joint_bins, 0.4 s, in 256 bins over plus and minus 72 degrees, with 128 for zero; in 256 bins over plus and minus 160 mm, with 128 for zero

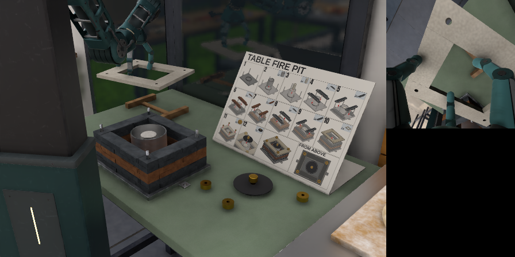R joints 13 26 89 44 -102 115, 537 -17 174, 2 6 -100, -39 -92 -7, 109, tips 0 -71 152, 51 29 154, -51 29 154. Torso joints 826. Base. Camera -805 -463 603, 89 15 -44, 16 -99 -2

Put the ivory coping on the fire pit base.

128 127 129 128 127 128 255 128 127 128 128 128 128 128 128 128 128 128 128 128
